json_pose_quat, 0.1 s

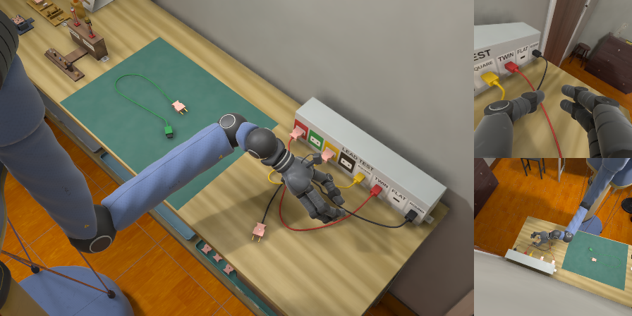R 108 -925 94, -39 -74 -55, -92 30 24, 29, tips 0 -27 177, 15 25 178, -15 25 178. Base. Camera -528 -655 1261, 56 -1 -83, -2 -100 0
{"arm": {"position": [0.108, -0.925, 0.094], "rotation": [0.437, 0.562, -0.678, 0.183], "gripper": 0.029, "thumb": [0.000, -0.027, 0.177], "index": [0.015, 0.025, 0.178], "middle": [-0.015, 0.025, 0.178]}, "base": [0.000, 0.000, 0.000]}

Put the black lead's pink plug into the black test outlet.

{"arm": {"position": [0.112, -0.907, 0.096], "rotation": [0.452, 0.504, -0.723, 0.138], "thumb": [0.000, -0.027, 0.176], "index": [0.015, 0.024, 0.178]}}
